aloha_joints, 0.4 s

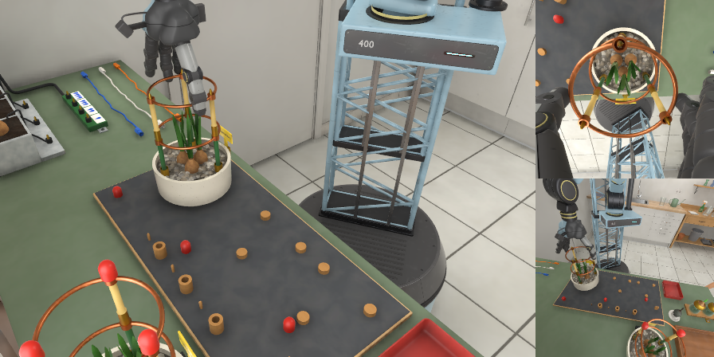R joints 14 27 -34 116 21 43 69, 479 -379 266, -1 0 -100, -65 -76 0, 138, tips 0 -84 177, 30 105 172, 0 78 180, -30 94 176. Torso joints 562. Camera 1207 55 684, -74 -26 -62, -32 95 -1
[0.248, 0.465, -0.591, 2.032, 0.367, 0.759, 1.212, 0.90, 0.000, -0.084, 0.177, 0.030, 0.105, 0.172, 0.000, 0.078, 0.180, -0.030, 0.094, 0.176, 0.562]

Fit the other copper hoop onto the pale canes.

[0.238, 0.448, -0.603, 2.025, 0.352, 0.780, 1.225, 0.99, 0.000, -0.091, 0.177, 0.030, 0.113, 0.166, 0.000, 0.088, 0.180, -0.030, 0.107, 0.170, 0.562]
